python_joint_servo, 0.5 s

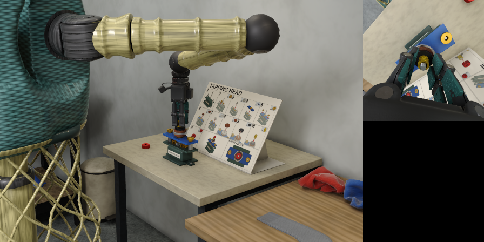R joints 95 51 66 129 -101 -73 143, 543 -162 163, 0 0 -100, 90 45 0, 31. Torso joints 831. Base. Camera -811 -1478 708, 69 67 -28, 70 -72 1
arm.servo_j([1.659, 0.885, 1.153, 2.258, -1.755, -1.272, 2.498])
arm.gripper.move(0.031)
torso.move(0.831)
base.move(0.000, 0.000, 0.000)

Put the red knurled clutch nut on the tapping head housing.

arm.servo_j([1.698, 0.882, 1.167, 2.272, -1.710, -1.290, 2.224])
arm.gripper.move(0.054)
torso.move(0.834)
